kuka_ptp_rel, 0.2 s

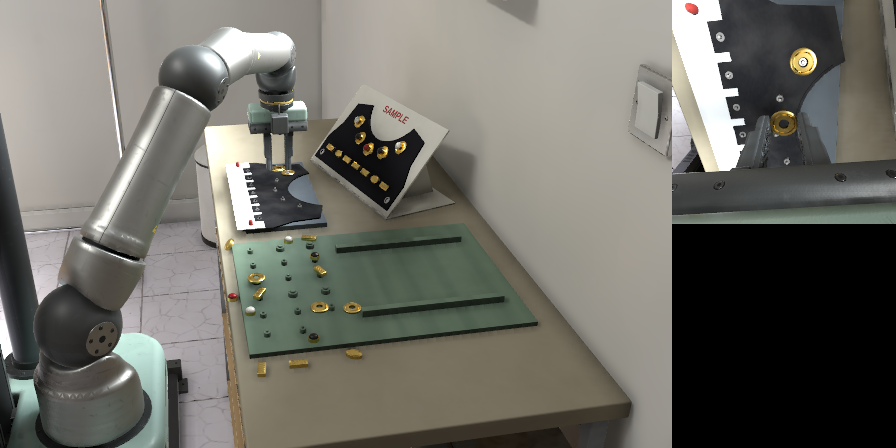R joints -39 37 27 71 -16 77 -24, 382 496 61, 0 -1 -100, 100 0 0, 26. Torso joints 320. Camera 213 -959 671, 17 87 -45, 98 -19 0

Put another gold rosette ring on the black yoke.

PTP_REL {A1 -1.41, A2 1.72, A3 -0.20, A4 -1.90, A5 -0.54, A6 0.21, A7 0.86}
GRIP(0.1)
